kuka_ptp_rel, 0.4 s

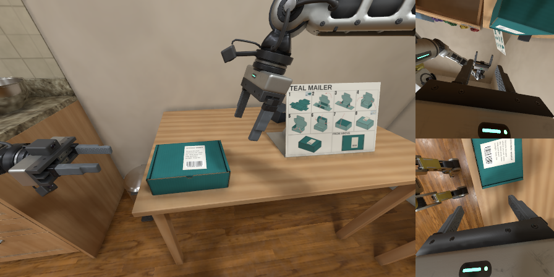R joints 133 41 -115 101 -51 80 142, 415 -142 1027, 0 21 -98, 100 0 0, 100. L joints 52 78 -61 102 -13 67 -94, 392 213 970, 1 -99 -11, 100 1 0, 50. Torso joints 311. Base. Head -7 36. Camera 127 -11 1200, 80 -10 -59, -12 -99 0

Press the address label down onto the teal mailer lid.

END
